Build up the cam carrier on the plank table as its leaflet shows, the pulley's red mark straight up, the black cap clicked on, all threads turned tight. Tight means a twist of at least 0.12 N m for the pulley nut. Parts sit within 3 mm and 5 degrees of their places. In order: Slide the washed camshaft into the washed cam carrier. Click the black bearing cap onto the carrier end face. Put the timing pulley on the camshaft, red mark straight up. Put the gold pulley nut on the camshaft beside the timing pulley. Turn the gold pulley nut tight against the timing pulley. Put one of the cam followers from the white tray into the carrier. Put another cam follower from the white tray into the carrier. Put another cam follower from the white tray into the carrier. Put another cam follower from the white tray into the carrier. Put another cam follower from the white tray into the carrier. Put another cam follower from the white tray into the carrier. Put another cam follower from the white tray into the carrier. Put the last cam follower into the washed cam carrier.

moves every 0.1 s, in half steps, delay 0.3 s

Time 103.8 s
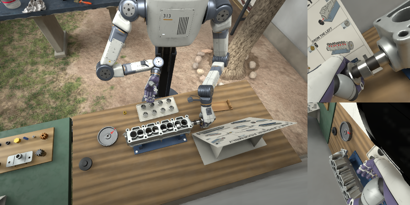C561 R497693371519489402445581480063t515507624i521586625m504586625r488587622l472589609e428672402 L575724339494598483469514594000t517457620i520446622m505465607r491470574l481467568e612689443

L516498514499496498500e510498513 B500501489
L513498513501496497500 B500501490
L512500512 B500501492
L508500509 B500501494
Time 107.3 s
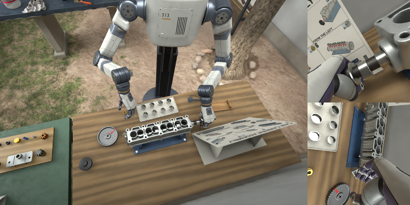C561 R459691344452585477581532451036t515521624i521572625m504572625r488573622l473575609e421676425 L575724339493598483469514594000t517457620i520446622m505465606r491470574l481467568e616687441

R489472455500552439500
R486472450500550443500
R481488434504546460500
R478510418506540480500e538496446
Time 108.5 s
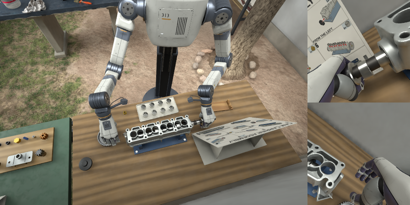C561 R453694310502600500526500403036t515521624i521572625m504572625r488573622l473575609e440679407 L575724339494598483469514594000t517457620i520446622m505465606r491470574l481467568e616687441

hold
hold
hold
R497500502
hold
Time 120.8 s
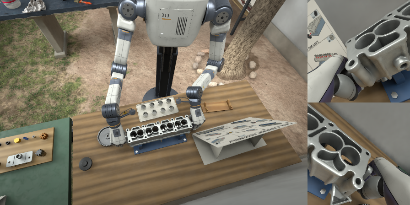C561 R458718311500600501525501403000t515546623i522552626m504547624r488547622l473550610e445684414 L559723335496598481470517594000t517457620i521444622m505468607r492473589l481469584e603692436

R498476501 L484486500
R498478501 L481486500
R496482500 Le498498489
R496484500 Lr499500495l502500496
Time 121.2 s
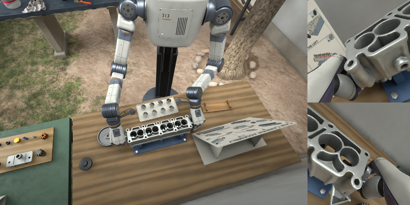C561 R458716311500600501525501403000t517545623i522553626m507547624r488547622l473550610e445684413 L559724335496598481469517594000t517457620i521444622m505468607r492473589l481469584e602692436

R496484500
R494484501 Lr499499496l502500496
R494482501t503530482 Lr500499496l502500496
R494482501 Lr500499496l502500496
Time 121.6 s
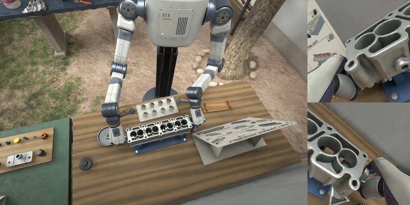C561 R458715311500600501525501403000t517545623i522553626m507547624r488547622l473550610e445684413 L559724335495598481469517594000t517457620i521444622m505468607r492473586l481470582e603691435

R494482501 Lr500499496l502499496
R493482500m498492496
L482484502
hold
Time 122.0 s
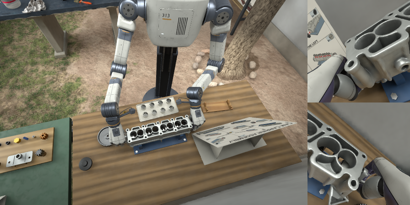C561 R458715311500600501525501403000t517545623i522553626m507547624r488547622l473550610e445684413 L559724335495598481469517594000t517457620i521444622m505468607r492472581l481470577e603691435

hold
R497486502
R499488503 L481484500
R499490503
R499492503
R497494502 L480484498
R497496502t503531482
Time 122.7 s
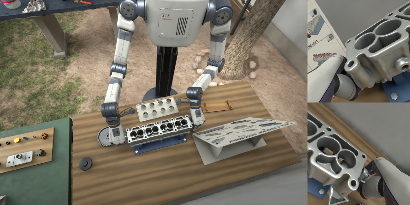C561 R458715310499600501525501403000t517544623i522553626m507547624r488547622l473550610e445684413 L559724335495598480469517594000t517457620i521445622m505468607r492472579l481469575e603691435

R497500502
R497500502
R495498503
R494494501 L480486498
R494490501
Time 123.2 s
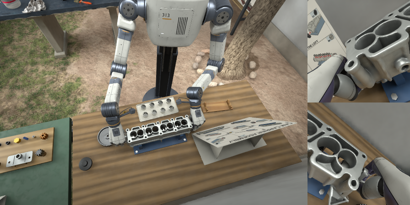C561 R458715310500600500525500403000t517544623i522552626m507546624r488547622l473550610e445684413 L559724335495598480469517593000t517457620i521445622m505468607r492472579l481469575e603691435

R494488501
R494486501
R494486501
R494484501
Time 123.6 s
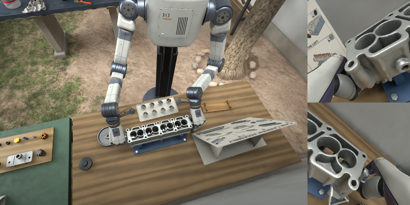C561 R458715310500600501525501403000t517545623i522552626m507546624r488547622l473550610e445684413 L559724335495598480469517593000t517457620i521445622m505468607r492472579l481469575e602691435

R494484501
R493482500
R503482501
R506480501 Lr499498496l502499496
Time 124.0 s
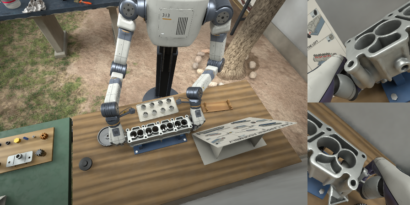C561 R457714311499600501525501403000t517544623i522552626m507546624r488547622l473550610e445683413 L558724335494598480469517594000t517457620i521445622m505468607r492472579l481469575e602691435

R504478500
Lr499498496l501499496
Lr500499497l501499496
hold
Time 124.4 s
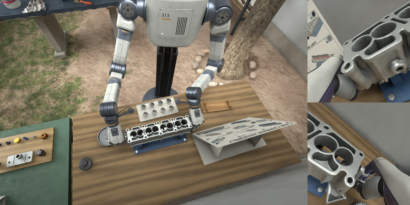C561 R456714311499600501525501403000t517544623i522552626m507546624r488547622l473550610e444683413 L558724334494598480470517594000t517457620i521445622m505468607r491471577l481469573e602692435

hold
R502482499 L495488503514500501500
R497486499 L495492508529500506500
R496490500 L498494508537500508500
R493494500 L500494507537502508500
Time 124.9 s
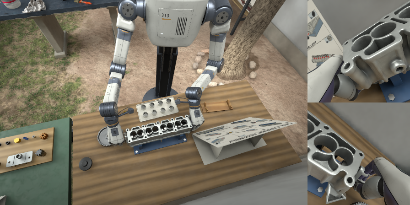C561 R456714311500600501525501403000t517544623i522552626m507546624r488547622l473550610e444683413 L558724335494598481470517594000t517457620i521445622m505468607r492469573l481467569e602692435

R493494500 L500492504526502505500
hold
hold
hold
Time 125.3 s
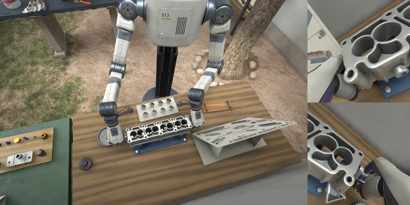C561 R456714311500600500525500403000t517544623i522553626m507546624r488547622l473550610e444683413 L557724337489599502470495595000t518457620i521445622m505469607r492469573l481467569e600691430

L501496497t499490497i500504499m500504496l501500500
L502498499t501500500i500501500m500501500l500501500
L500500500t500502500i500498500m500498500r500499501l499499501
Lt499503500i500496500m500496501r499498501l499499501
Lt498510501i500487502m500479509r498491518l498492518
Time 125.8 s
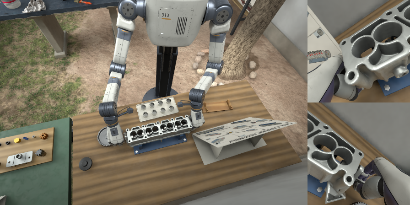C561 R456714311500600500525500403000t517544623i522553626m507546624r488547622l473550610e444683413 L557724338488599504470493595000t518458621i522444622m505469607r492469573l481467569e600691428

L500500500t497521503i500476503m499462515r497482532l497479533
Lt496524502i499474502m499466513r497475535l496470533
Lt497521501i499487501m499478507r498475526l497472520
Lt498514500i500502500m499491503r499481513l497481508
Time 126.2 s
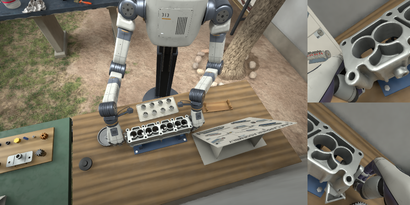C561 R456714311500600500525500403000t517544623i522553626m507546624r488547622l473550610e444683413 L557724337488599504470493595007t518467622i522434623m505455613r490465585l478464581e600691428

Li500509501m500496502r500483508l498485503
Lt499503500i500507500m500498501r500487504l498489501
Lt501493501m500498501r500491503l499493500
Lt501491501l499497500
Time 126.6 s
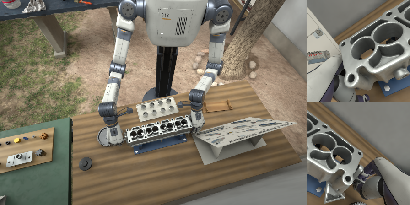C561 R455714310500600500525500403000t517544623i522553626m507546624r488547622l473550610e443683413 L557724337488599505470492595054t514492624i521419625m504426624r488435618l474431609e600691427

Lt501491500l500498500
Lt501494500r500499500l500499500
Lt501495500
hold
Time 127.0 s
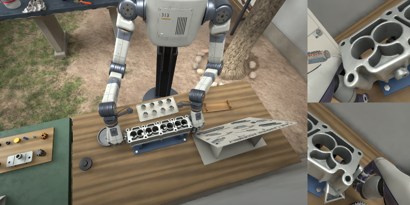C561 R455714310500600500525500403000t517544623i522553626m507546624r488547622l473550610e443683413 L557724337489599505470491595047t514486625i521424625m504424625r488424622l473422609e600691427

hold
hold
L502496499491500496500t501500500
L502496496481500493500
L501496494471500492500t500501500
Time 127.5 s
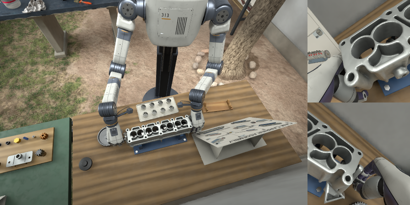C561 R455714310500600500525500403000t517544623i522553626m507546624r488547622l473550610e443683413 L557724338489599505470492595042t515481624i521424625m504424625r488423622l473421609e600691428

L501496494466500490500e512502530
L501496494465500489500t500502500
L504496495464498487500
L502496496462500488500t500501500
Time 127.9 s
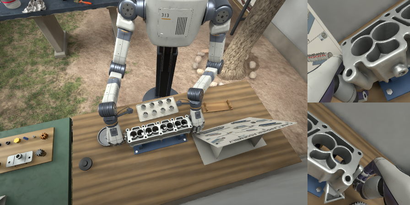C561 R455714310500600500525500403000t517544623i522553626m507546624r488547622l473550610e443683413 L557724336493599492470506595042t516481624i521424625m504424625r488423622l473421609e601691431

L502496496462500488500
L503496493463500490500
L503494493463500490500
L504496495462500488500e500502523
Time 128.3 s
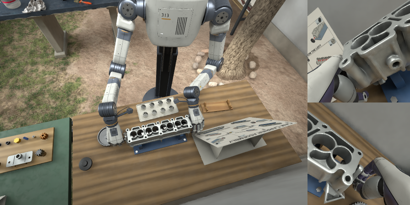C561 R455714310500600500525500403000t517544623i522553626m507546624r488547622l473550610e443683413 L558723334501595468472531591044t515482624i521424625m504424625r488423622l473421609e602692437

L504496495462500488500
L506496494462500488500
L505494492463500490500
L502496496471500492500
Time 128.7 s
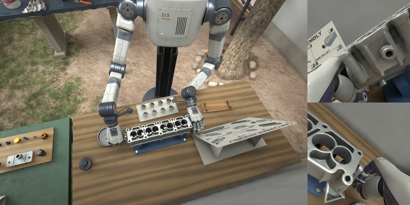C561 R455714310500600500525500403000t517544623i522553626m507546624r488547622l473550610e443683413 L559722331507584446475554580044t515482624i521424625m504424625r488423622l473421609e601692443

L501496497480500494500
L502496499488500496500
hold
hold
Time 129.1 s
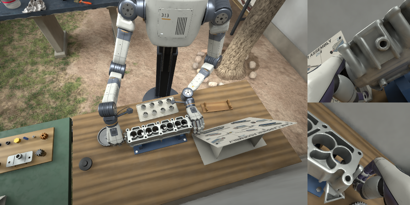C561 R455714310500600500525500403000t517544623i522553626m507546624r488547622l473550610e443683413 L560720329512570429479571567044t515482624i521424625m504424625r488423622l473421609e601693445

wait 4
L500498504
hold
hold
hold
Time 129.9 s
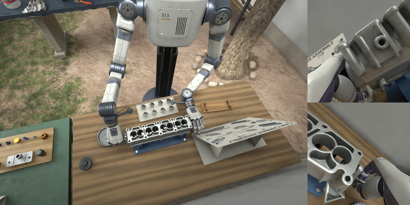C561 R455714310500600500525500403000t517544623i522553626m507546624r488547622l473550610e443683413 L560720329513567427480574564044t515482624i521424625m504424625r488423622l473421609e601693444

Lt500495500i500504500m500505500r500505500l500504500
hold
Li500504500m500505500r500505500l500504500
Lt499496500i500504500m500506500r500505500l500504500
Lt499496500i500504500m500505500r500505500l500504500
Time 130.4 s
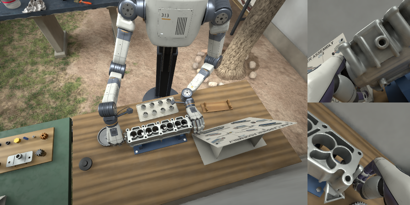C561 R455714310500600500525500403000t517544623i522553626m507546624r488547622l473550610e443683413 L560720329513567427480574564039t515480624i521426625m504426626r488426622l473424609e601693444

Lt500496500i500504500m500506500r500505500l500505500
Lt500496500i500504500m500506500r500505500l500505500
Lt500496500i500504500m500506500r500505500l500505500
Lt500501500i500499500m500506500r500505500l500505500
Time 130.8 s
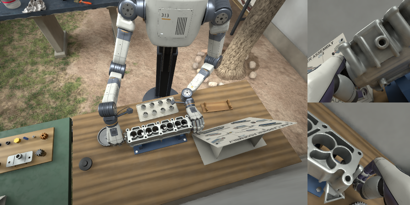C561 R455714310500600500525500403000t517544623i522553626m507546624r488547622l473550610e443683413 L560720329513567427480574564028t515475624i521431625m504433626r488432622l472429609e601693444

Lm500506500r500505500l500505500
Lm500506500r500505500l500505500
Lm500506500r500505500l500506500
Lm500506499r500505500l500506500
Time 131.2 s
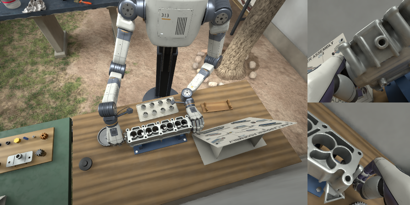C561 R455714310500600500525500403000t517544623i522553626m507546624r488547622l473550610e443683413 L560720329513567427480574564022t515474625i521433625m504440626r488438622l472435609e601693444

Lt501491498i500503499m500502498r500502500l500502500
Lt502476493i500511497m500504497l500501500
Lt500499500i500503500m500501500r500504500l500505500
Lt500497500m500500501r500499500l501500500
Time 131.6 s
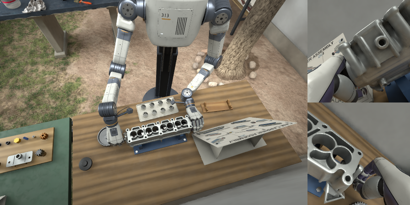C561 R455714310500600500525500403000t517544623i522553626m507546624r488547622l473550610e443683413 L560720329513567427480574564020t515475624i521432625m504448625r488444622l472442609e601693444

Lt501486496i499506499m500502499r500499500l501499500
Lt504468486i499514495m501507496
Lt504469485i499515494
Lt504473488i499514495m500506498r500502500l500502500
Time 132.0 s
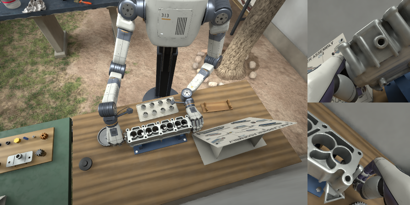C561 R455714310500600500525500403000t517544623i522553626m507546624r488547622l473550610e443683413 L560720329513567427480574564011t515469623i521436625m504449624r488446622l472444609e601693444

Lt503478490
Li500510498
Lt503477490
hold
